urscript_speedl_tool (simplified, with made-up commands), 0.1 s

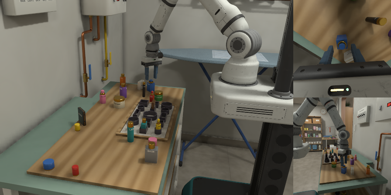R 36 449 1456, 0 100 0, -82 0 -57, 47. Base. Camera 544, 1 37 93, 100 -2 0

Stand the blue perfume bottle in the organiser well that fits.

speedl(in_tool([0.001, 0.000, 0.105, 0.00, 0.00, 0.00]), a=5)
rq_move(146)
set_base([0.000, 0.000, 0.00])
